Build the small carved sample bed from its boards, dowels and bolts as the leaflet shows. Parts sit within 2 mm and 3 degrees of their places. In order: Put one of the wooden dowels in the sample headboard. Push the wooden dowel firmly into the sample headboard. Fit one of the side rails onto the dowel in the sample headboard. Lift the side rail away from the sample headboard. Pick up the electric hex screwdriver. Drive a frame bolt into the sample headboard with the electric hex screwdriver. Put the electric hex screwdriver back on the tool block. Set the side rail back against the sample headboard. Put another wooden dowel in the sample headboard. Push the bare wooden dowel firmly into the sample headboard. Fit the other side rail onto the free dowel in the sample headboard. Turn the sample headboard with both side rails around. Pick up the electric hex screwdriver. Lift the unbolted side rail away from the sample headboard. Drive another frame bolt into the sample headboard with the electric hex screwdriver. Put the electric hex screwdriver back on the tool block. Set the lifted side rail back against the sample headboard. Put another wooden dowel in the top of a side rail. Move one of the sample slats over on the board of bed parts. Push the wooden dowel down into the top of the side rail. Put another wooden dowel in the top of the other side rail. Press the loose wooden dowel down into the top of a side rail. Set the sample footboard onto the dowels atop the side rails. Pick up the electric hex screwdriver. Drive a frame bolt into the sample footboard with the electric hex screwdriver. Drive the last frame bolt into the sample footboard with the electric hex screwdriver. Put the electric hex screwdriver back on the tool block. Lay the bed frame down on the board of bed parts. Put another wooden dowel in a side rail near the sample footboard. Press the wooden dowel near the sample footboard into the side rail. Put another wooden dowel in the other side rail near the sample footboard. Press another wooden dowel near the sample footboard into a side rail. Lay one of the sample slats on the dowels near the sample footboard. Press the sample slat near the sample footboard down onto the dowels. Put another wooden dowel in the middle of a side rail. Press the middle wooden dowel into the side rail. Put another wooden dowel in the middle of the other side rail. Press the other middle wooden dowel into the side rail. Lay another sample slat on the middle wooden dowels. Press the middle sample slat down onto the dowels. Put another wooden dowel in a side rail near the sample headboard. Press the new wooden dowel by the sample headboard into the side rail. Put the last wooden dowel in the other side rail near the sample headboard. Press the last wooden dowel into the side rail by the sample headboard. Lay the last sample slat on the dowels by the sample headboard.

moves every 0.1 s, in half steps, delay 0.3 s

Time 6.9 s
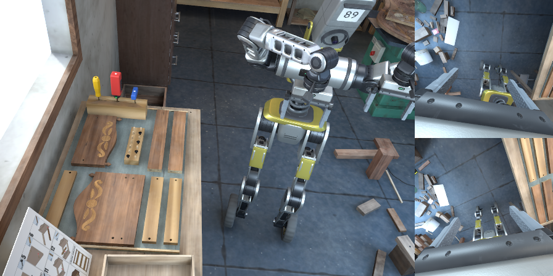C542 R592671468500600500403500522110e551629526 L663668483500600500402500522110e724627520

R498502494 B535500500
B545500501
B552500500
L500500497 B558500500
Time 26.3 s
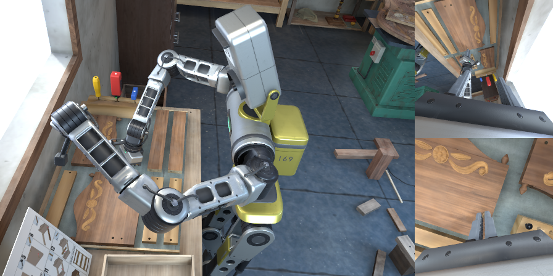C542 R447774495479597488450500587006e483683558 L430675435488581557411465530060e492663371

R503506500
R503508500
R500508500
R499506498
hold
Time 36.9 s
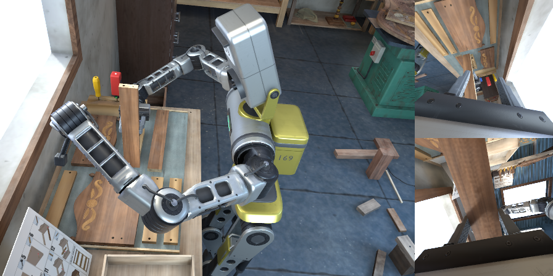C542 R452719494499502400600500499060e509692585 L430675435488581557411465530060e492663371

R502502499499498498500
hold
hold
R500498500 L508498514496508501484
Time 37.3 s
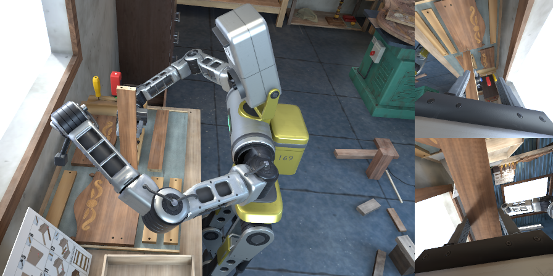C542 R452721493499501400600500499060e508694584 L430675435488581557411465530060e492663371

L519496533491518505500
L531492557483528508500
L541488577476540509500
L551486592472548510500
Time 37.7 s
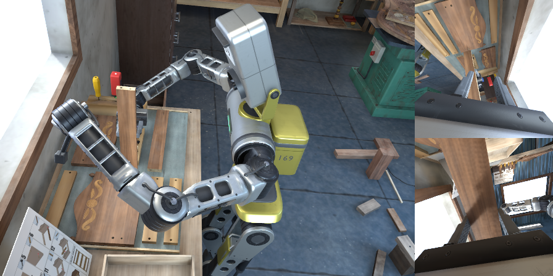C542 R452721493500500400600500500060e508694584 L433674440491584554415465540044e491662373

L554486600470552511500
L554484600470554511500
L554484600470554511500
L554484600470554511500e503450616
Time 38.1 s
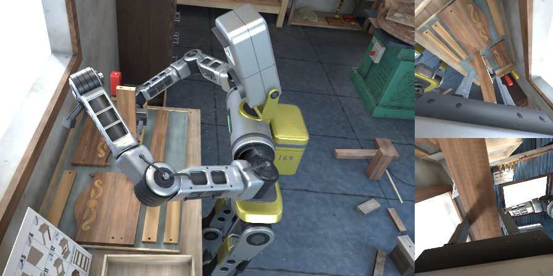C542 R452721493500500400600500500060e508694584 L443672458500592539436470571044e485654389

L550484598470554511500e521446619
L547484591473550511500e532448620
L542486581476544509500e543454611
L532488562482532507500e542466587
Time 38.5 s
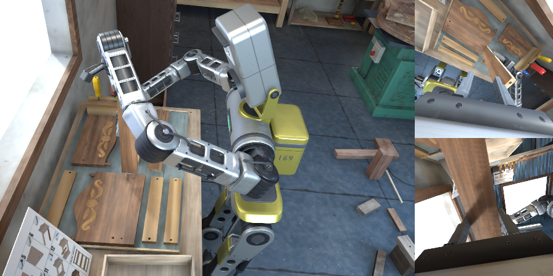C542 R452721493500500400600500500060e508694584 L454668480504599515473486595044e486643415

L518492539489520506500e529484559
L508496517495510504500
L501500504
L500500500
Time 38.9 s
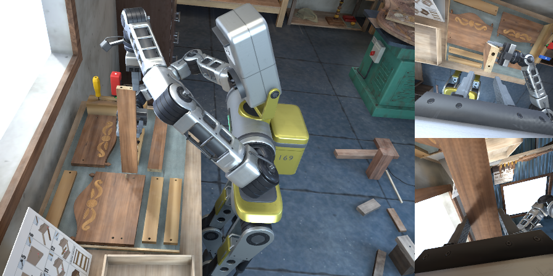C542 R452721493500500400600500500060e508694584 L462666494500600500499500600044e494636435

hold
L498502501
R500506500 L488514502
R500512503498500501500 L476528502
R498516501 L464548500502500499500
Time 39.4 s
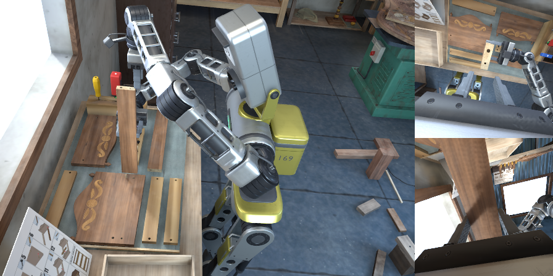C542 R452721493500500400600500500060e508694584 L462666495500600500500500600044e494636436

R498518501 L460564501
R498516501 L467574501
R500512500 L480578501
R502508499 L490572500
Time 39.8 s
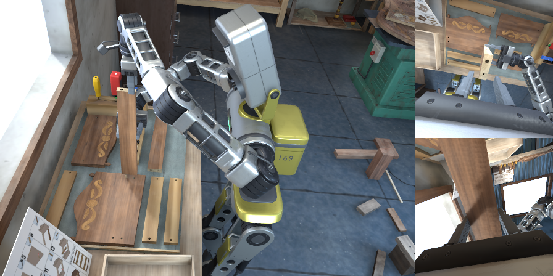C542 R451725493500500400600500500060e508696583 L454678495500600500500500600044e491642436

R500506500 L498564501
R500504500 L500548500
R500504500 L500530500
L500514500
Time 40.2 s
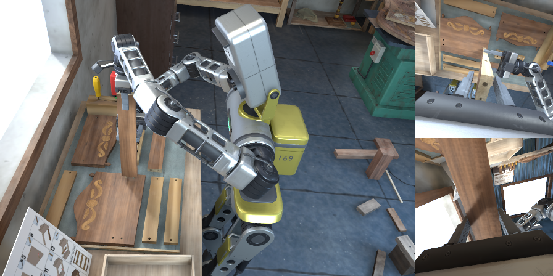C542 R451727493500499400600500500060e508697582 L452693495500600500500500600044e486649433

hold
hold
hold
R500500500
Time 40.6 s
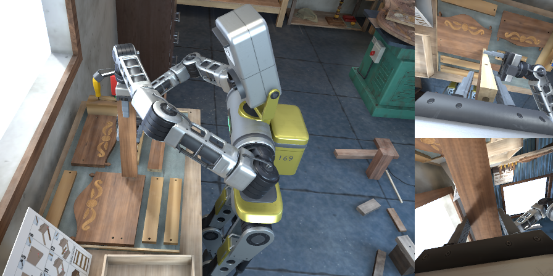C542 R452727493500500400600500500060e508697582 L452696495500600500500500600044e485651432

hold
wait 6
R500500500500500500520 L500500500500500500460
L500500500499500498460
L500500500499500498464
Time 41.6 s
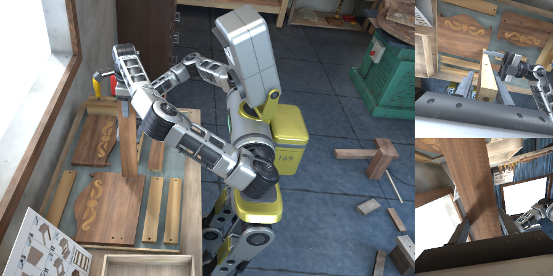C542 R452727493500500400600500500060e508697582 L452696495500600500500500600044e485651432

hold
L503500500
hold
L500500500502500499500
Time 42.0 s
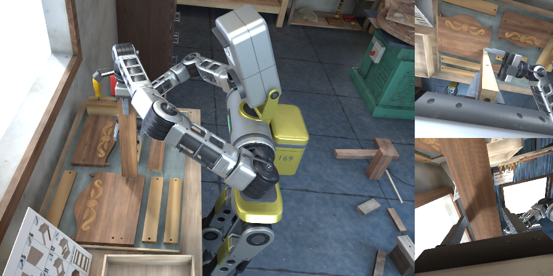C542 R452727493500500400600500500080e508697582 L452696495500600500500500600018e485651432

hold
hold
L501500502
hold
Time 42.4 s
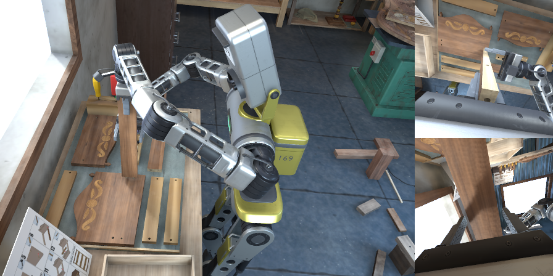C542 R452727493500500400600500500080e508697582 L452696495500600500500500600018e485651432

hold
R500500510 L501502502
R500502526 L501506502
R499504547 L501514502
R499504562 L498524501
R500502561 L498530501
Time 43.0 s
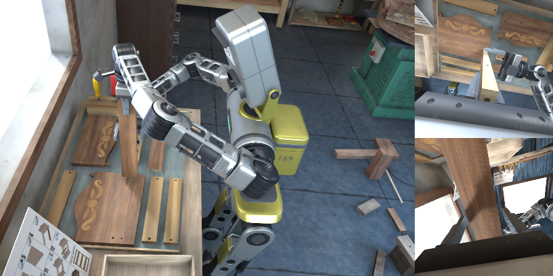C542 R452727495500500400600500500080e509697583 L452696495500600500500500600018e485651432

R499502547 L498538501
R497502528 L500544503502500499500
R497502512 L500548503
L498550504
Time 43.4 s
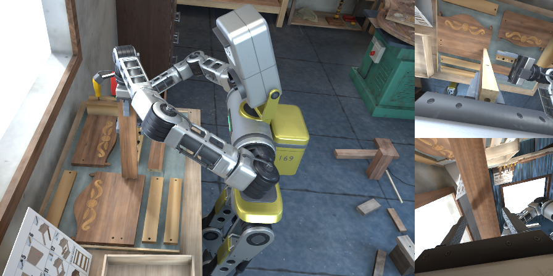C542 R452728508500500400600500500080e512696586 L452699495500600500500500600018e484652432

L498546504502500499500
L498542504
hold
hold
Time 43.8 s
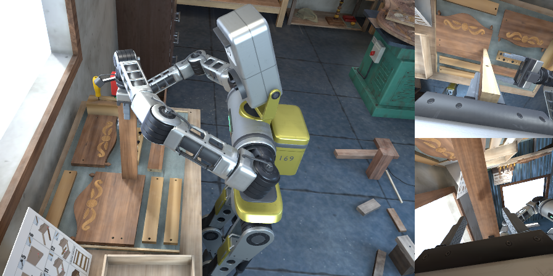C542 R452728510500500400600500500080e513696586 L452702495500600500500500600018e484653431

hold
hold
R494502502
R491502502
hold
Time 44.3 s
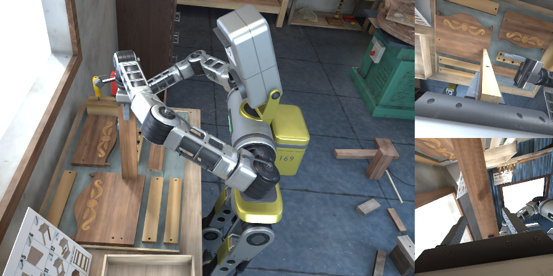C542 R452728509500500400600500500080e513696586 L452702495500600500499500600018e484653431

hold
hold
hold
hold
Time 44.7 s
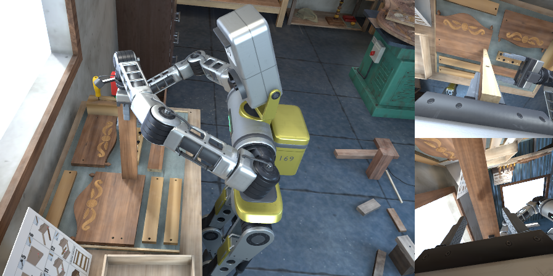C542 R451728509500500400600500500080e512696586 L452702495500600500499500600018e484653431

hold
hold
hold
L496502501500500500500
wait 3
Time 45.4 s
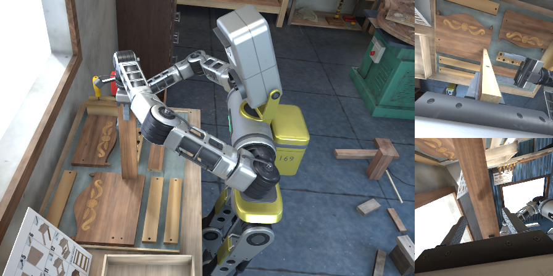C542 R451728510500500400600500500080e512696586 L452702495500600500499500600018e484653431

hold
hold
hold
L500500500500500500500
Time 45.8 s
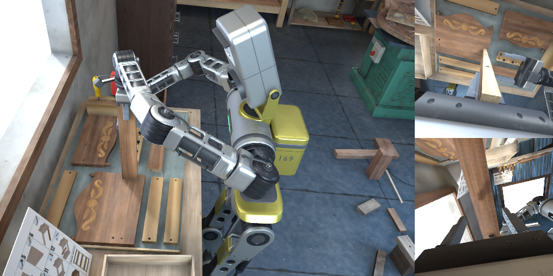C542 R451728510500500400600500500080e512696586 L451702495500600500499500600018e484653431

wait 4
L500500500500500500526
hold
hold
hold
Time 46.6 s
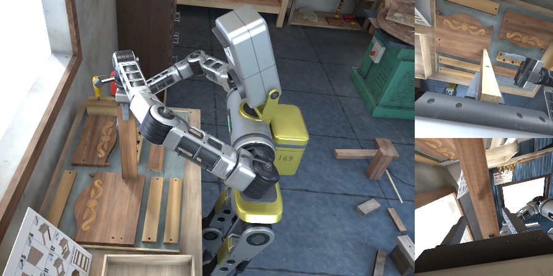C542 R451728510500500400600500500080e512696586 L451702495500600500499500600023e484653431

L501502502
L503506503501502502500
L500498503502502506500
L497480500501500517500
L493468501499500531500
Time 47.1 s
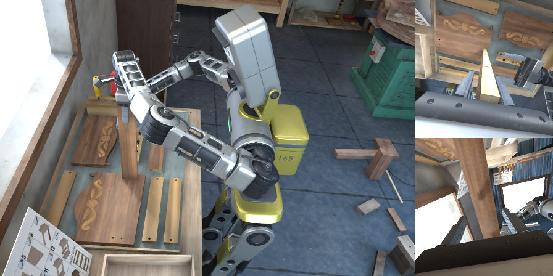C542 R451728510500500400600500500080e512696586 L451702495500600500499500600044e484653431

L489472499499500544500
L487484500501498553500
L487492500501500553500
L490496500501500546500
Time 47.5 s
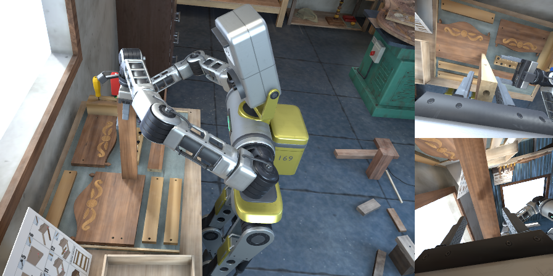C542 R451728510500500400600500500080e512696586 L450697496477597500500500600044e486646427

L492496499501500533500
L494498499499500518500
L497500500499500508500
hold
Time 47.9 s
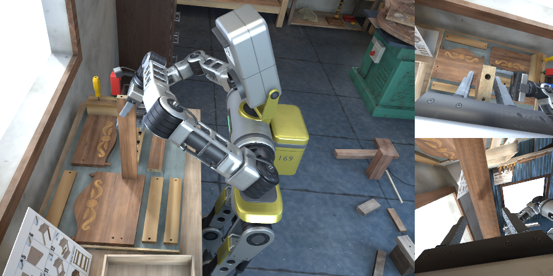C542 R451728510500500400600500500080e512696586 L448695495446584501500499600044e489640424

hold
hold
L500500500500500500460
L500500500500500500460
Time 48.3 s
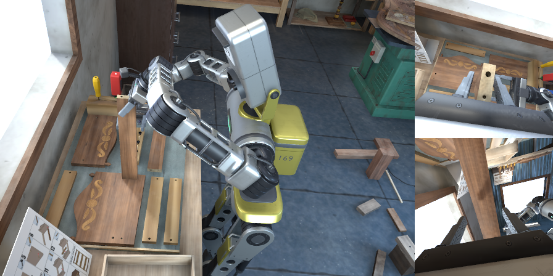C542 R451728510500500400600500500080e512696586 L447695495442582501500499600044e489639424

L500500500500500500461
hold
hold
hold
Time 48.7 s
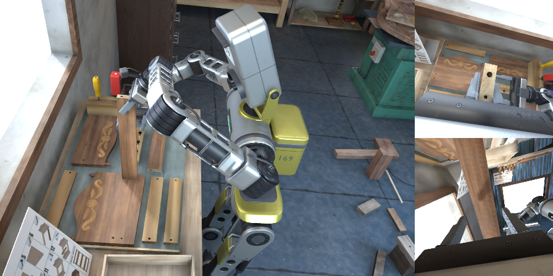C542 R451728510500500400600500500080e512696586 L447695495442582500500500600018e489639425

hold
R496502514510500500484 L500492490504500499500
R488502530520500499500 L499480473510500500500
R480500552536500500500 L500462449517500499500
R474502570551500500500 L501450430523500500500
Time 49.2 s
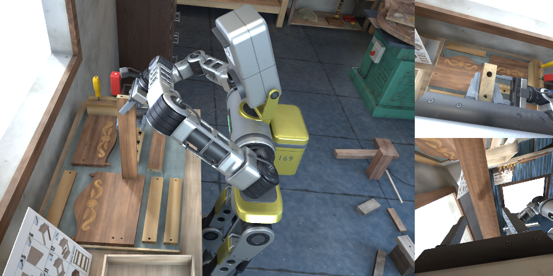C542 R451728510500501400600500500075e512695586 L447695495442582500500500600018e489639423

R468504585564500500500 L501442415527500499500
R465504594568500499500 L499442406527500499500
R463502601570500501500 L498448402529498497500e536512369
R463502604570500501500 L498454399530498499500e545522371
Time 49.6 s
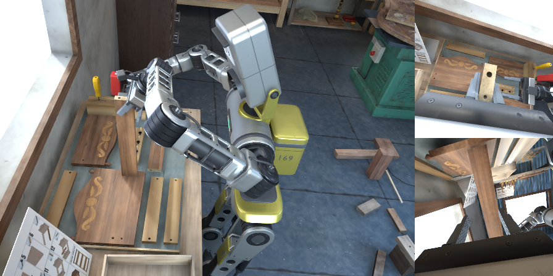C542 R446729523500532405600500500064e513686588 L447687483443581511501487599018e491636402

R464500606571500499500 L500460398528498500500e552536376
R464500606570500498500e467452475 L499466396528498500500e558548384
R464498608570500498500 L498472392530498499500e566556393
R464494608571498499500 L499476390530498499500
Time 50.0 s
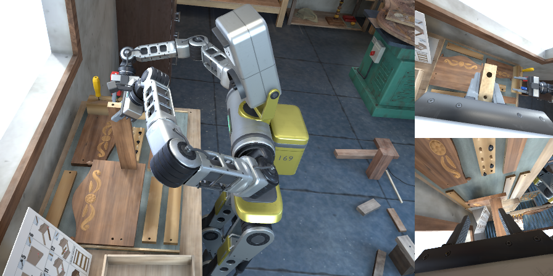C542 R438729546499575434600500499064e508676586 L447676461443577528501467594018e500641373

R464492608571498499500 L499484390528498500500
R464490608571500499500 L499490390527500499500
R466488602566500499500 L498496389527498499500
R470486588558498499500 L500502388527498499500
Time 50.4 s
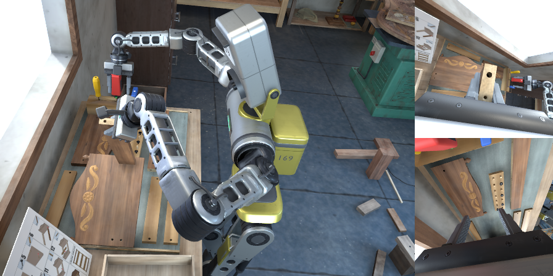C542 R428727574500599489600500499064e500668579 L447669434443569546501445584018e516655352

R477490564544498501500 L501508389527498499500
R484496541528498500500 L499514390527498499500
R492500519514498499500 L500520392527496499500
L500524395526498497500
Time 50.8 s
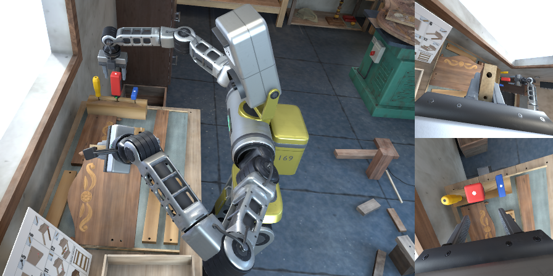C542 R423724592500596528600500498064e494665572 L447669413444559558501430572018e533668342

L499526403524498498500
L500528413520498499500
L500522436514498499500
L499514460509498498500
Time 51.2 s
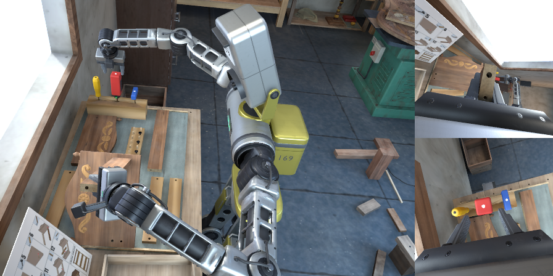C542 R421724596500593537600500499064e492666570 L447673389443546569500417556018e545675339

L499506480503498500500
hold
hold
hold
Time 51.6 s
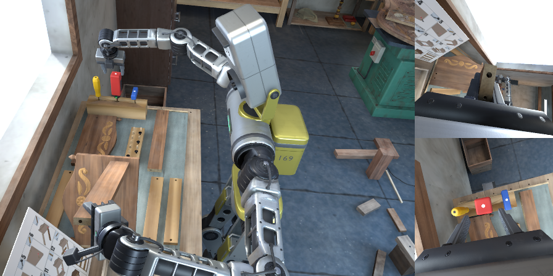C542 R421724596500593537600500499064e492666570 L447677377443538573500411546018e548676339

hold
hold
R504500499
hold
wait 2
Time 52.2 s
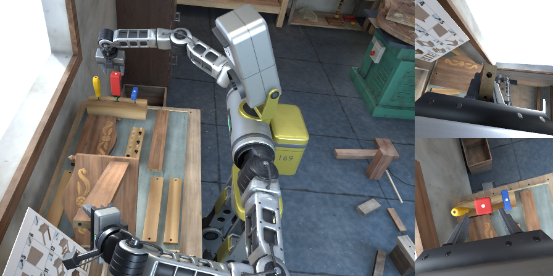C542 R421724596500593537600500499064e493666571 L447677377443538573500411546018e548676339

hold
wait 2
R500512503502502499500
R498528507
R496542514501502502500
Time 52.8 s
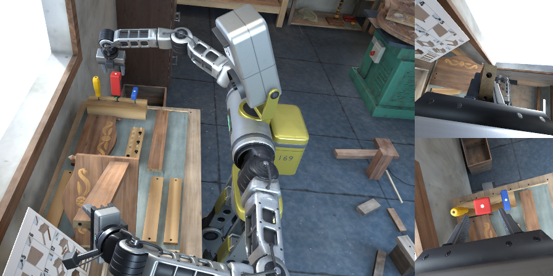C542 R422724596500593537600500499064e493666571 L447677377443538573500411546018e548676339

R497550518501504502500
R499552521
R501552520
R502546519
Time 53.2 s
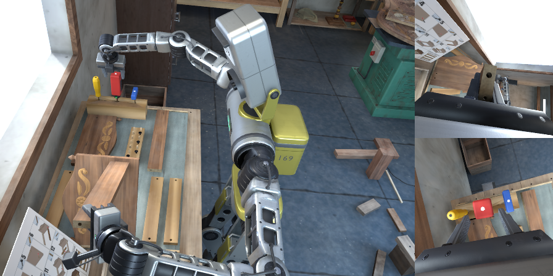C542 R421733599501593538600500497064e491671570 L447677377443538573500411546018e548676339

R501540517
R499530511
R501520507
R500510503
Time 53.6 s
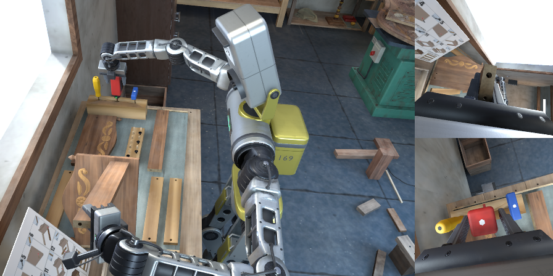C542 R421743603501593538600500496064e490677568 L447677377443538573500411546018e548676339

hold
hold
hold
hold
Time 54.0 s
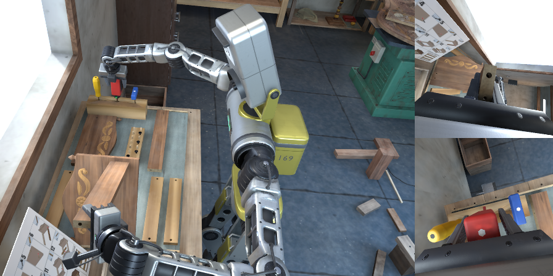C542 R421746604501593538600500496064e489679567 L447677377443538573500411546018e548676339

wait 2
R500500500500500500460
R500500500500500500460
R500500500500500500460
R500500500500500500490
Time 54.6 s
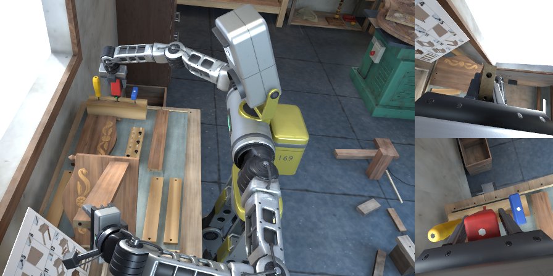C542 R421746604501593538600500496049e489679567 L447677377443538573500411546018e548676339

R500500500500500500490
R500500500500500500490
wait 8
R500486500
R500470500
R499446498
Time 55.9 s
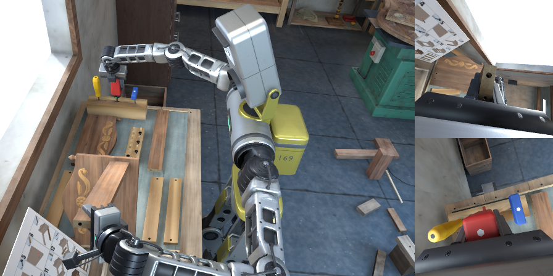C542 R421746604501593538600500496042e489679567 L447677377443538573500411546018e548676339

R500426497
R502414496500502500500
R504414492500506500500
R510430474500518500500
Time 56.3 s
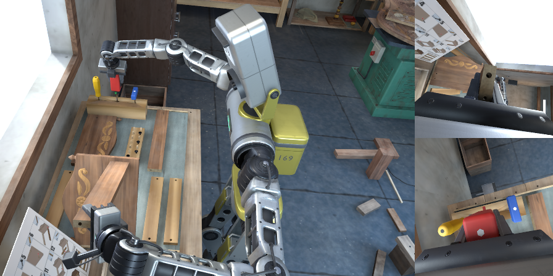C542 R421736604502593538600500496042e490673569 L447677377443538573500411546018e548676339

R518450452500536500500
R528476426500556500500e493476485
R536496404500572500500e491482482
R543506391500582500500e487492484
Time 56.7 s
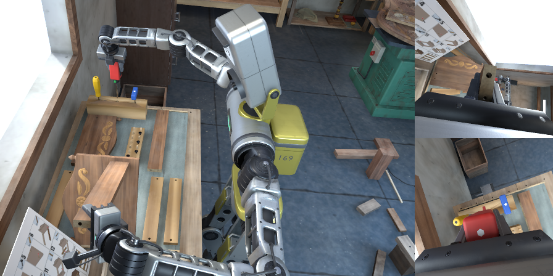C542 R424720596509593537597500476042e491666569 L447677377443538573500411546018e548676339

R544510385500588500500e490496485
R544514382499588498500
R543514381499588498500
R542514379500590500500
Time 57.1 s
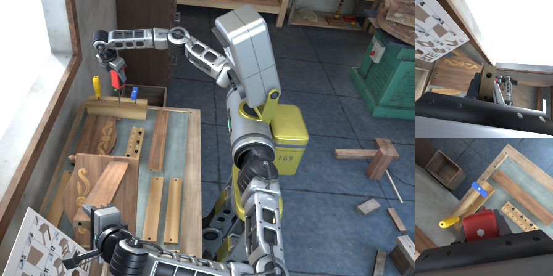C542 R432721575526593527570501429042e489663565 L447677377443538573500411546018e548676339

R539512379500590500500
R537514380497588500500
R534516386497584500500
R529522402500572500500e511498514
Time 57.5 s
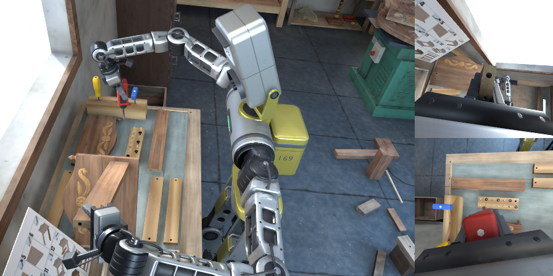C542 R443725546538593502502501400042e490664566 L447677377443538573500411546018e548676339

R523528423500558500500e508498509
R512530452497538500500
R506526475497518500500
R501514489498506501500
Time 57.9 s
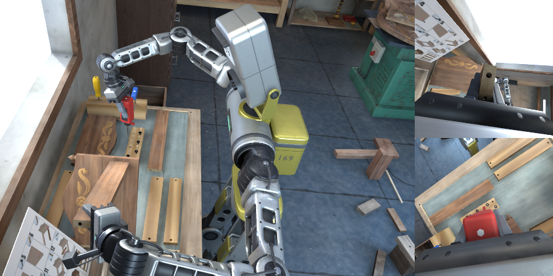C542 R448729528534593485457501410042e492664569 L447677377443538573500411546018e548676339

hold
hold
hold
R498502494
